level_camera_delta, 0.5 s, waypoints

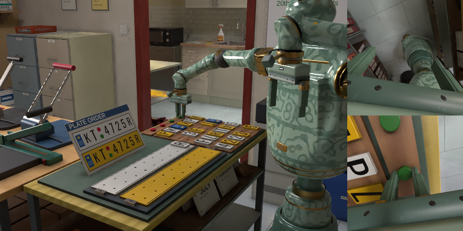R 34 593 2023, -1 100 -1, -84 0 55, 26. L 302 272 1001, 0 100 0, -39 0 92, 110. Base. Camera 629, 0 28 96, 100 1 0

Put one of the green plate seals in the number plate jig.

R499468477500500500474 L500500500 B500500500
